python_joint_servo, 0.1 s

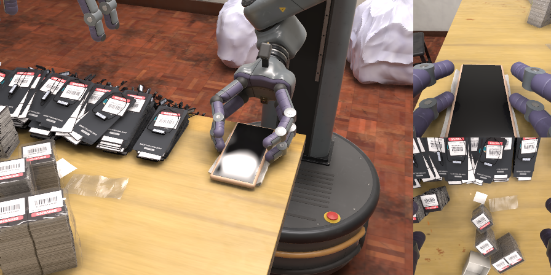R joints 109 51 -97 89 102 -98 -51, 694 -300 260, 0 0 -100, 0 100 0, 151, tips 22 -87 176, 22 87 176, -22 87 176, -22 -87 176. L joints 101 16 -126 117 -162 84 34, 611 -14 39, 93 -2 -38, -3 -100 0, 68, tips 22 44 176, 22 -43 176, -22 -46 176, -22 46 176. Torso joints 521. Camera 1292 136 547, -77 -25 -58, -31 95 0
right.servo_j([1.903, 0.883, -1.687, 1.559, 1.780, -1.715, -0.892])
right.gripper.move(0.151)
right.move_thumb(0.022, -0.087, 0.176)
right.move_index(0.022, 0.087, 0.176)
right.move_middle(-0.022, 0.087, 0.176)
right.move_ring(-0.022, -0.087, 0.176)
left.servo_j([1.769, 0.274, -2.195, 2.048, -2.832, 1.470, 0.598])
left.gripper.move(0.068)
left.move_thumb(0.022, 0.044, 0.176)
left.move_index(0.022, -0.043, 0.176)
left.move_middle(-0.022, -0.046, 0.176)
left.move_ring(-0.022, 0.046, 0.176)
torso.move(0.521)

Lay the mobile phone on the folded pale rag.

left.servo_j([1.764, 0.273, -2.199, 2.044, -2.835, 1.468, 0.601])
left.move_index(0.022, -0.044, 0.177)
left.move_middle(-0.022, -0.026, 0.173)
left.move_ring(-0.022, 0.029, 0.173)
